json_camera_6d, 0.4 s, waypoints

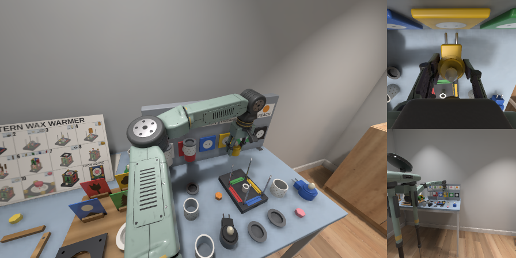R 193 94 606, -5 79 62, 96 -14 26, 50. Base. Camera 499, 0 -86 -51
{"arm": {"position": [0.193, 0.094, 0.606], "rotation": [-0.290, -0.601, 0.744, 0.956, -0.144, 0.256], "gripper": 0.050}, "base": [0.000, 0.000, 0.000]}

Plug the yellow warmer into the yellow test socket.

{"arm": {"position": [0.187, 0.086, 0.620], "rotation": [-0.291, -0.602, 0.743, 0.956, -0.152, 0.252], "gripper": 0.041}, "base": [0.000, 0.000, 0.000]}
